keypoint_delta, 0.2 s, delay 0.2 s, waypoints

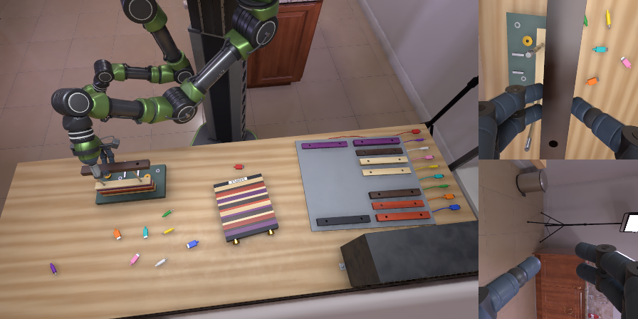R -769 956 804, -90 26 -36, -24 -97 -10, 34, tips 0 -26 146, 12 25 146, -12 25 146. L -423 754 377, 0 100 -3, 12 -3 -99, 22, tips 0 19 144, 12 -20 146, -12 -20 146. Base. Camera 1923, 0 88 47, 100 0 0

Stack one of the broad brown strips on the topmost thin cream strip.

R500500500499495499502504500t500500499i500500499m500500499 L497497503497500518501498489t500483494i500518493m500518493 B500500500
